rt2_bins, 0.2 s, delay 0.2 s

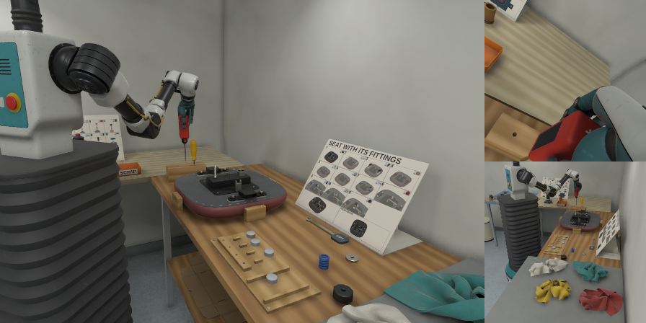R 640 -81 260, 0 0 -100, 80 61 0, 36, tips 16 21 124, 20 72 126, 3 72 125, -13 68 121, -27 68 109. Base. Camera -635 -788 473, 92 30 -26, 31 -95 2

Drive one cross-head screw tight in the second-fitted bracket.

0 130 130 127 127 128 128 199 128 128 128 128 128 128 128 128 128 128 128 128 128 128 128 122 124 120
